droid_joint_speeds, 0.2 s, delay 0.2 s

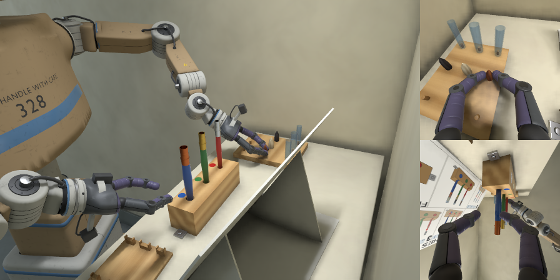R joints 76 73 -111 138 9 -26 -23, 401 -180 137, 68 61 -41, -67 74 0, 36, tips 0 -26 146, 0 26 147. L joints 87 21 -120 84 -20 -45 -139, 617 162 35, 81 -9 -57, -10 -99 0, 10, tips 0 12 147, 0 -14 147. Torso joints 457. Base. Camera 588 -657 509, -14 87 -47, 99 12 -7

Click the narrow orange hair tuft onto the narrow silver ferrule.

[0.00, 0.00, 0.00, 0.00, 0.00, 0.00, 0.00, 0.72, 0.000, 0.000, 0.000, 0.000, 0.000, 0.000, 0.20, 0.10, 0.21, 0.27, -0.40, -0.03, 0.16, 1.00, 0.000, -0.074, -0.048, 0.000, 0.103, -0.073, 0.000, 0.000, 0.000, 0.00]
